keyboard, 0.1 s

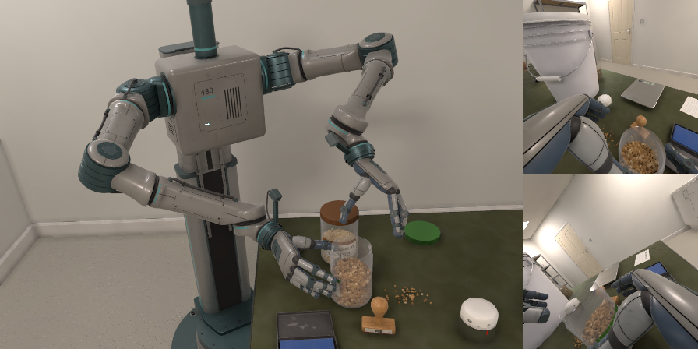R 98 619 752, 95 26 -15, -16 -1 -99, 93, tips 15 -10 122, 21 103 119, 4 105 123, -13 105 119, -28 102 98. L 180 543 775, -30 85 -44, -84 -2 54, 93, tips 15 10 122, 21 -104 119, 4 -105 123, -13 -105 119, -28 -101 99. Camera 1460, -4 47 88, 100 8 0

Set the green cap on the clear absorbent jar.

R> d9 f4 s1 L> d19 r6 w8 i2 q3 l1 little -1 -1 0
